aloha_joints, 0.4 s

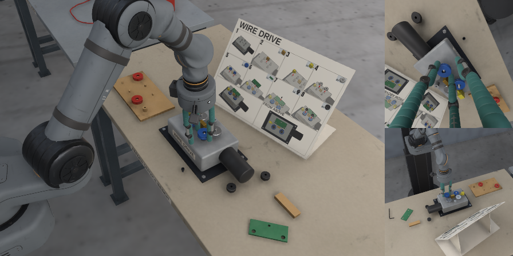R joints 16 -29 34 105 -12 41 -93, 600 41 102, 10 1 -99, -99 -10 -10, 46. Torso joints 801. Base. Camera 161 -584 877, 39 60 -70, 84 -54 2
[0.282, -0.502, 0.589, 1.831, -0.201, 0.722, -1.627, 0.36, 0.801, 0.000, 0.000, 0.000]

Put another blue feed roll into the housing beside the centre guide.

[0.285, -0.507, 0.617, 1.846, -0.188, 0.670, -1.609, 0.29, 0.801, 0.000, 0.000, 0.000]
